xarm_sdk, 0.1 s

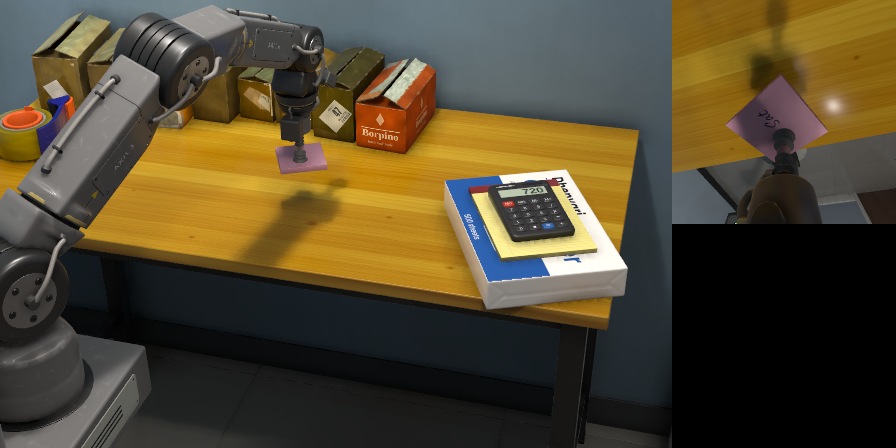R 629 -177 115, 0 0 -100, -1 -100 0, 0. Base. Camera -871 -725 1001, 80 26 -54, 29 -96 -3
arm.set_servo_cartesian([628.9, -177.3, 115.4, 180.0, -0.1, -0.6])
arm.set_gripper_position(0)
base.move(0.0, 0.0, 0.0)

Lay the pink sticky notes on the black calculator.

arm.set_servo_cartesian([628.7, -177.9, 115.8, 180.0, -0.1, -0.6])
base.move(0.0, -61.3, 0.0)
